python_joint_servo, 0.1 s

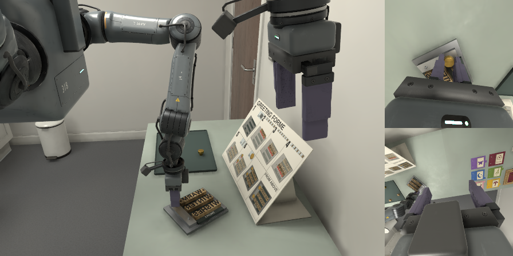R joints -26 141 33 97 -70 37 134, 512 -358 532, 15 -1 -99, -1 -100 1, 94. L joints 90 -3 -140 103 -41 -10 -172, 321 34 54, 0 0 -100, 6 100 0, 24. Torso joints 698. Base. Camera 348 -714 697, 4 89 -45, 100 -6 -2
right.servo_j([-0.453, 2.469, 0.571, 1.698, -1.222, 0.653, 2.345])
right.gripper.move(0.094)
left.servo_j([1.569, -0.047, -2.446, 1.803, -0.708, -0.178, -3.007])
left.gripper.move(0.024)
torso.move(0.698)
base.move(0.000, 0.000, 0.000)

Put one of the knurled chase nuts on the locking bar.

left.servo_j([1.567, -0.052, -2.452, 1.797, -0.703, -0.177, -3.010])
left.gripper.move(0.034)
